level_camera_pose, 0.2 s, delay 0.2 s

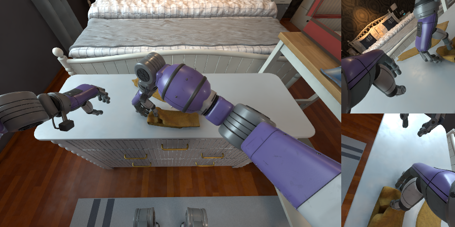R -84 458 308, 35 93 -12, -88 37 31, 36, tips 15 21 125, 21 72 125, 4 72 125, -12 72 122. L -253 394 299, 9 97 24, -32 26 -91, 31, tips 15 -24 124, 21 -70 125, 4 -70 125, -12 -71 122. Base. Head 0 56. Camera 652, 0 83 56, 100 0 0
R479614327535593488412537531036t500500500i500500500m500500500r500500500 L437598325509597524468526409031t500500500i500500500m500500500r500500500 B500500500 E500500

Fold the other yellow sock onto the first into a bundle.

R478613327535593488412537531035i500499500 L437598325509597524468526409032i500499500m500499500
